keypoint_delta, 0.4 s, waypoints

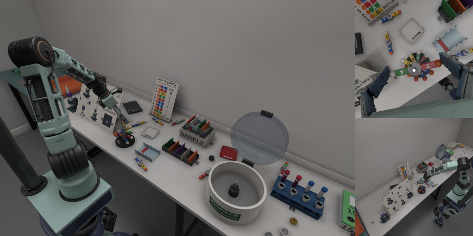R -312 672 936, 34 92 21, 55 -1 -84, 125. Base. Camera 1687, 1 58 81, 100 -2 0

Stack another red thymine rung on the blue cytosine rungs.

R500559501507500492495501506 B500500500
